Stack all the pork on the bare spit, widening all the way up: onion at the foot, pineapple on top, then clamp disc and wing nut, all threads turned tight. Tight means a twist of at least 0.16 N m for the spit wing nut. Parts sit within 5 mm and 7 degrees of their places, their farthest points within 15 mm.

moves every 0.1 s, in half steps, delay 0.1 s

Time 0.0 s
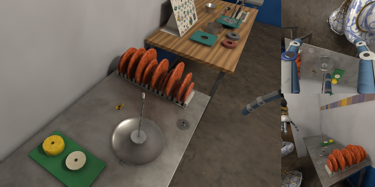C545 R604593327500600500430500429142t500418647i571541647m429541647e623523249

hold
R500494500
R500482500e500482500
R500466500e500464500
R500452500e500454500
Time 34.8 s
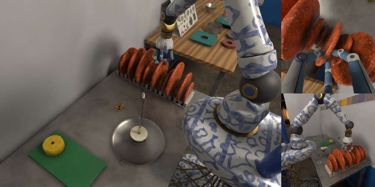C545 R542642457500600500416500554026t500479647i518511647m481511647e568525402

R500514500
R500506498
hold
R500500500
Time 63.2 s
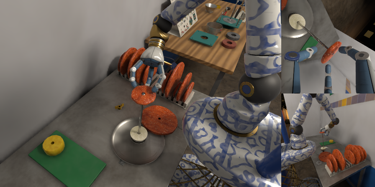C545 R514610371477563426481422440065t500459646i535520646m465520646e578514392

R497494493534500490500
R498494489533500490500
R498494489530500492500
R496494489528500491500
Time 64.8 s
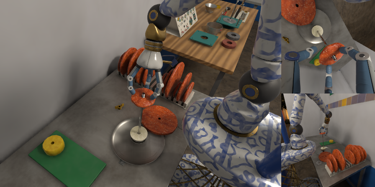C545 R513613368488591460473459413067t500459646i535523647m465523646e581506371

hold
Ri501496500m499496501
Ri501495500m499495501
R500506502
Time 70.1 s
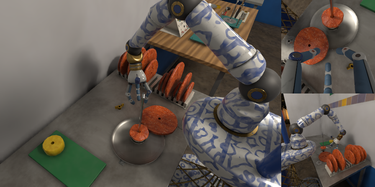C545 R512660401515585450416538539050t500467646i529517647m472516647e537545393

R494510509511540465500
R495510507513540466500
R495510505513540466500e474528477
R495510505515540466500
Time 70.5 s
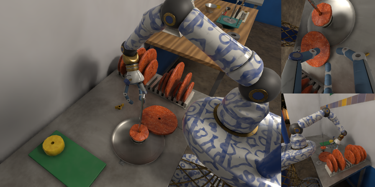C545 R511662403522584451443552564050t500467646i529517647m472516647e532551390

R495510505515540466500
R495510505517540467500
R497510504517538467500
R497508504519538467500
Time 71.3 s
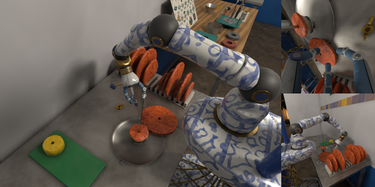C545 R509666405536582455514543589050t500467646i529517647m472516647e524563383

R498508500524536470500
R498510498525536468500
R496510497527536469500
R496510497526536471500
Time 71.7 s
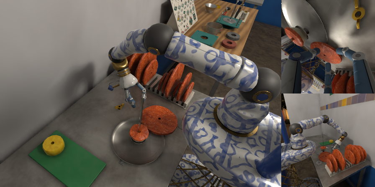C545 R509668405542580457546522586050t500467646i529517647m472516647e521569380

R498510498528536473500
R499510496530536471500
R499508496530536471500
R501508496530536471500
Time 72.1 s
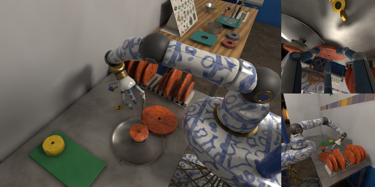C545 R508670405548578461569493572050t500467646i529517647m472516647e519574376

R501508494532536474500
R501508494534536474500e491528474
R499508494534534474500
R501508494534534474500
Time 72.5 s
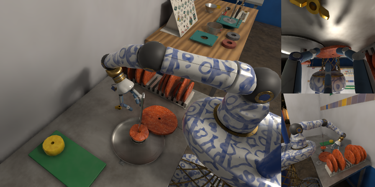C545 R509672404554576465581465547050t500467646i529517647m472516647e517580372

R502508492533534476500
R504508493535532476500
R504508493535530478500
R504508493532528480500
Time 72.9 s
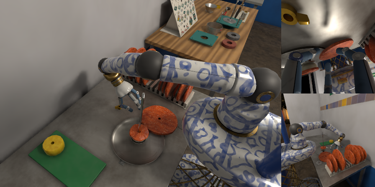C545 R509673403560574470580442516050t500467646i529517647m472516647e516585367

R505510495525524485500
R507510495516516489500
R507508497509508494500
R507506497
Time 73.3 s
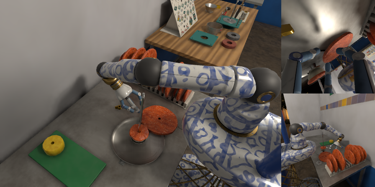C545 R510675401564572473573432491050t500467646i529517647m472516647e515589365

hold
hold
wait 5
Re503470535
Re508454551
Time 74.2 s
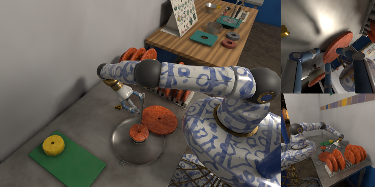C545 R511676401564572473572432489050t500467646i529517647m472516647e515589364

Re512444565
R495496503e511462549
hold
hold
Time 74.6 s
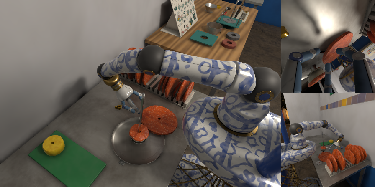C545 R511676401564572473572431489050t500467646i529517647m472516647e517582373

hold
R505502497t500498500i502501500m498501500
R511504494
R518506491
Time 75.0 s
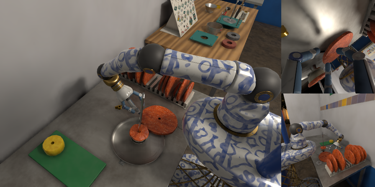C545 R511677401564572473572431489051t500466647i529517647m471517647e517581373

R523508488500502500500
R525510489
R526510491
R526506493
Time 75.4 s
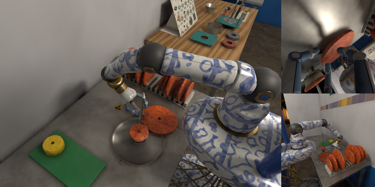C545 R516678399564572473572431488054t500465647i530518647m470517647e517579371

R526504493
R526504493
R528502493
R528502493
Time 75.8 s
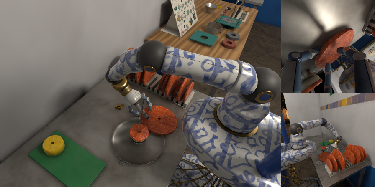C545 R522680397564572473572431488054t500465647i530518647m470517647e517577370

R528500491
R526502493
R524502492
R515500495
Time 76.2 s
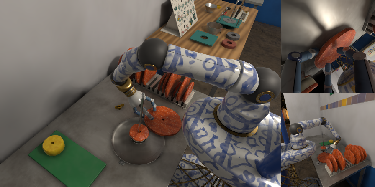C545 R527680395564572473572432488053t500465646i530518647m470517647e517574368

R509500498
hold
hold
Ri498499500m503499500
Ri496497500m504498500
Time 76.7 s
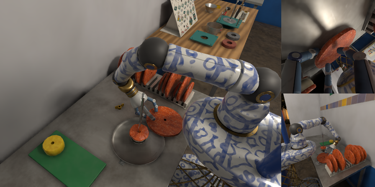C545 R529680395564572473572431488053t500466646i530518647m470517647e517573368

Rm504498500
Ri496498500m504497500
Ri496498500m504497500
Ri496498500m504497500
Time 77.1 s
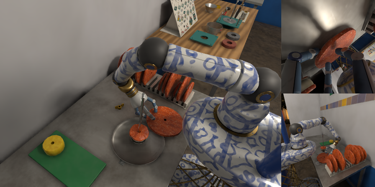C545 R529680395564572473572431488047t500466646i526515647m474515647e517573368

Ri496498500m504498500
Ri496498500m505498500
Ri496498500m505498500
Ri496497500m504497500
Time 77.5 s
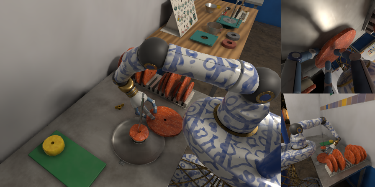C545 R529680395564572473572431488039t500466646i522513647m479512647e517573368

Ri496497500m504497500
Ri496497500m504497500
Ri495498500m505498500
Ri495498500m505498500
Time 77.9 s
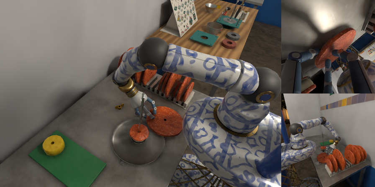C545 R529680395564572473572431488032t500466646i517509647m484509647e517573368

Ri495498500m505497500
Ri495497500m505497500
Ri495497500m505497500
Ri495497500m505497500
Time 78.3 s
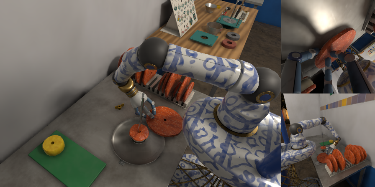C545 R529680395564572473572431488024t500466646i512507647m490506647e517573368

Ri495496499m505497499
Ri495496499m505497499
Ri495496499
Rt500505499i493495496m507495496
Rt500515496i482489487m518489487
